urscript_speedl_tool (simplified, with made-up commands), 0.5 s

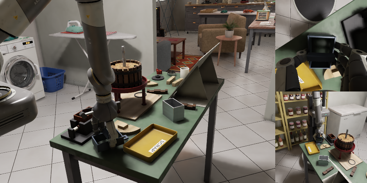R -148 554 859, -1 100 4, -47 -4 88, 69, tips 0 -48 176, 30 45 178, 0 45 178, -30 44 178. Base. Camera 1495, -2 38 93, 100 4 0

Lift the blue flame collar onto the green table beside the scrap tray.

speedl(in_tool([0.000, 0.000, 0.026, 0.00, 0.00, 0.00]), a=5)
rq_move(164)
set_thumb([0.000, 0.000, 0.000])
set_index([0.000, 0.000, 0.000])
set_middle([0.000, 0.000, 0.000])
set_ring([0.000, 0.000, 0.000])
set_base([0.000, 0.000, 0.000])
